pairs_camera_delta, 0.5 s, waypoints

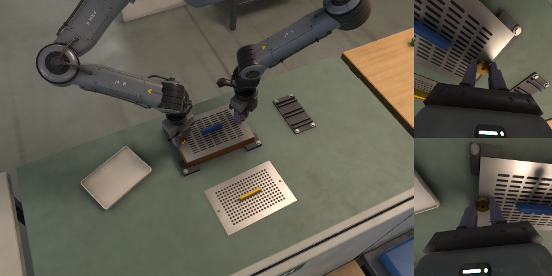R -90 5 1219, 1 55 84, 77 -54 34, 29. L 123 -76 1271, 0 55 84, 66 -63 41, 29. Base. Camera 1087, 0 -55 -84

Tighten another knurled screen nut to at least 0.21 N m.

R: position x=+0 y=+0 z=+0 rotation rx=+0.1 ry=+18.4 rz=+28.4 grip=+15 | L: position x=+1 y=+0 z=+0 rotation rx=+0.1 ry=+15.4 rz=+23.7 grip=+15 | base forward=+0 left=+0 turn_left=+0.0
